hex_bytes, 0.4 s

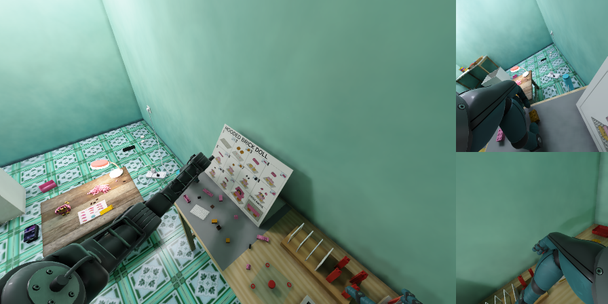R 321 484 94, 2 65 76, 100 5 -7, 96, tips 15 -12 123, 21 106 124, 4 106 125, -13 107 122. L -201 774 655, 0 100 -1, 84 -1 -55, 21, tips 17 -22 107, 17 -72 107, 6 -43 74, -10 -40 67. Base. Head 51 41. Camera 1541, 0 66 75, 100 0 0

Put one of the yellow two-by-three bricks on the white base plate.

8008008008008008000008008008008008008008008008008008008007FA7FA88E800800800C8A800800800800800800800800800800800800800800800800800
